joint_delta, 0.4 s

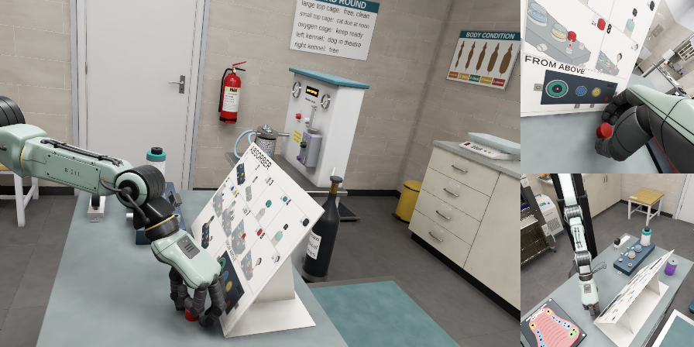R joints -1 35 53 -6 -51 10, 812 19 20, 1 0 -100, 99 -11 1, 40, tips 20 28 148, 31 86 150, 8 87 149, -13 48 79. Torso joints 791. Base. Camera 1038 -528 524, -23 92 -33, 95 29 15

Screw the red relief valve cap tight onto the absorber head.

R500500501500497500495t500503500i500497500m500495500r500500500 B500500500
